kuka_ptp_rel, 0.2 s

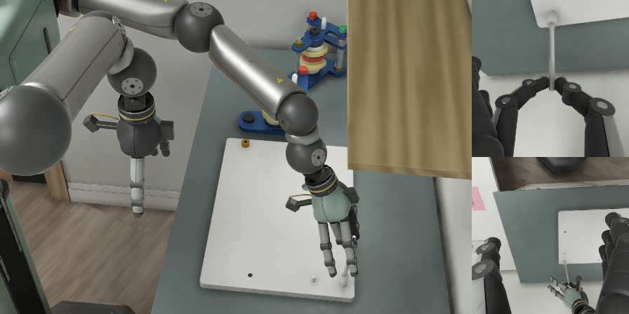R joints 131 37 -104 139 -72 30 103, 351 -136 378, 0 0 -100, 0 100 0, 126, tips 0 -75 145, 23 74 147, 0 74 147, -23 74 147. L joints 82 -6 -98 43 -55 -16 32, 746 -78 174, 47 -12 -87, 25 97 0, 3, tips 0 13 144, 23 -87 140, 0 -8 146, -23 -89 140. Torso joints 895. Base. Camera 585 -939 1223, -6 72 -70, 100 9 0

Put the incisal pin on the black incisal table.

R: PTP_REL {A1 0.01, A2 -0.08, A3 0.03, A4 -0.01, A5 0.01, A6 0.02, A7 0.07}
L: PTP_REL {A1 2.20, A2 3.10, A3 2.20, A4 6.66, A5 -3.75, A6 -2.01, A7 3.36}
L: GRIP(0.0)
L: SET_index({index_x 0.0, index_y 3.7, index_z 2.0})
L: SET_ring({ring_x 0.0, ring_y -1.6, ring_z -0.9})
